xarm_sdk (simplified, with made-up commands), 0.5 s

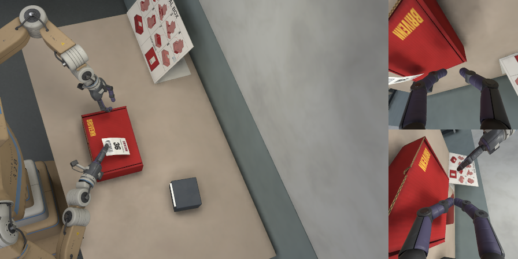R 425 -17 163, 62 76 -22, 34 -1 94, 0, tips 0 -6 146, 0 7 146. L 498 162 169, 40 -24 -88, 52 85 0, 24, tips 0 21 146, 0 -20 146. Base. Camera 284 -568 1760, 29 30 -91, 93 -33 19
right.set_servo_cartesian([425.4, -17.3, 163.1, 102.9, -15.1, 137.4])
right.set_gripper_position(0)
right.move_thumb(0.0, -6.0, 145.6)
right.move_index(0.0, 7.0, 146.3)
left.set_servo_cartesian([497.7, 162.4, 168.6, 180.0, 28.0, 148.6])
left.set_gripper_position(163)
left.move_thumb(0.0, 20.7, 146.3)
left.move_index(0.0, -20.1, 146.4)
base.move(0.0, 0.0, 0.0)

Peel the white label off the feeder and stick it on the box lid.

right.set_servo_cartesian([426.3, 9.9, 140.4, 107.5, -19.8, 136.0])
right.set_gripper_position(2)
right.move_thumb(0.0, -3.0, 144.6)
right.move_index(0.0, 1.9, 144.3)
left.set_servo_cartesian([497.7, 162.5, 168.7, 180.0, 28.1, 148.6])
left.set_gripper_position(166)
left.move_thumb(0.0, 20.8, 145.9)
left.move_index(0.0, -20.5, 146.2)
